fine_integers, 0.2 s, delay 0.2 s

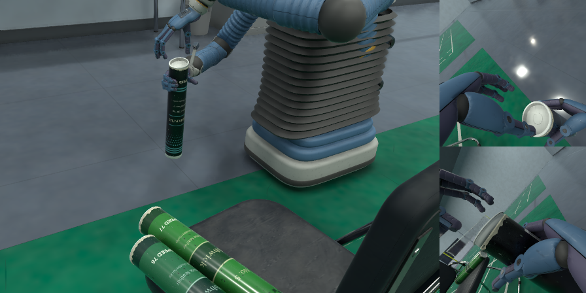R 687 -7 502, 17 98 7, 98 -17 -4, 57, tips 10 9 146, 22 83 141, 7 77 141, -9 81 137. L 704 -18 614, -10 -13 -99, -99 15 8, 87, tips 18 -16 148, 23 -111 142, 6 -124 142, -11 -104 138. Camera 1384 1251 1080, -49 -71 -50, -84 53 7
68692,-689,50198,-12985,-10484,-13442,5680,1001,857,14561,2239,8349,14106,699,7725,14132,-894,8137,13697,70359,-1812,61385,19500,-22503,544,8704,1779,-1564,14802,2289,-11096,14234,606,-12440,14162,-1071,-10390,13774

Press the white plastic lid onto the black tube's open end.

68656,-627,50078,-12999,-10487,-13424,4232,1234,2953,14652,2167,6419,13890,659,7425,14024,-985,7573,13684,71225,-514,61082,12958,-25915,742,8553,1779,-1764,14802,2289,-11078,14238,605,-12443,14157,-1072,-10372,13776
